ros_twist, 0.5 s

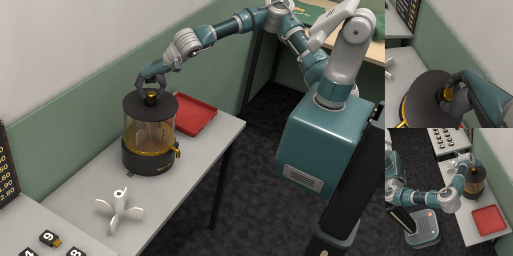R 590 -10 291, -2 0 -100, 90 44 -2, 33, tips 16 22 125, 24 70 125, 7 71 126, -10 41 59, -21 40 54. Base. Camera -40 868 1054, 36 -68 -64, -84 -53 10

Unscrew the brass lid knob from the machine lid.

twist: {linear: {x: 0.004, y: -0.002, z: -0.001}, angular: {x: -0.03, y: -0.01, z: -1.89}}
gripper: {position: 0.033}
thumb: {thumb_x: -0.002, thumb_y: 0.001, thumb_z: 0.000}
index: {index_x: 0.000, index_y: 0.000, index_z: 0.000}
middle: {middle_x: 0.000, middle_y: 0.000, middle_z: 0.000}
ring: {ring_x: 0.000, ring_y: 0.000, ring_z: 0.009}
little: {little_x: 0.002, little_y: -0.002, little_z: 0.004}
cmd_vel: {linear: {x: 0.000, y: 0.000}, angular: {z: 0.000}}
